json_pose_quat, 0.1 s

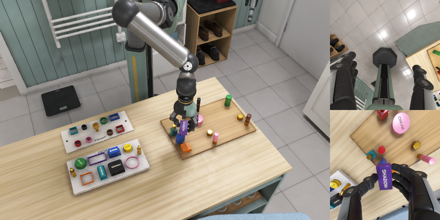R 276 -634 129, 1 0 -100, 100 10 1, 29, tips 0 -24 145, 23 22 147, 0 23 146, -23 23 146. L 484 29 315, 0 0 -100, 0 -100 0, 126, tips 0 76 145, 23 -74 147, 0 -74 147, -23 -74 147. Base. Camera 378 -1433 1122, -15 65 -75, 97 23 0
{"right": {"position": [0.276, -0.634, 0.129], "rotation": [0.006, 0.671, 0.741, 0.003], "gripper": 0.029, "thumb": [0.000, -0.024, 0.145], "index": [0.023, 0.022, 0.147], "middle": [0.000, 0.023, 0.146], "ring": [-0.023, 0.023, 0.146]}, "left": {"position": [0.484, 0.029, 0.315], "rotation": [0.001, -1.000, 0.000, 0.001], "gripper": 0.126, "thumb": [0.000, 0.076, 0.145], "index": [0.023, -0.074, 0.147], "middle": [0.000, -0.074, 0.147], "ring": [-0.023, -0.074, 0.147]}, "base": [0.000, 0.000, 0.000]}

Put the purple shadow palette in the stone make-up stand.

{"right": {"position": [0.230, -0.660, 0.129], "rotation": [0.009, 0.724, 0.689, 0.000], "gripper": 0.015, "thumb": [0.000, -0.012, 0.141], "index": [0.023, 0.015, 0.145], "middle": [0.000, 0.017, 0.144], "ring": [-0.023, 0.016, 0.144]}}
